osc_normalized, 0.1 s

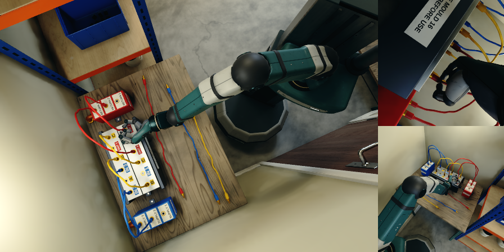R 551 -570 136, 10 -98 -17, 99 10 4, 5, tips 17 33 105, 18 61 107, 6 44 71. Base. Camera 522 -269 1032, -11 -6 -99, -42 91 -1

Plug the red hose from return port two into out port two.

[0.000, 0.029, 0.017, 0.000, 0.000, 0.000, 0.69, -0.004, 0.014, -0.007, 0.003, -0.008, 0.006, 0.000, 0.000, 0.000, 0.000, 0.000, 0.000]
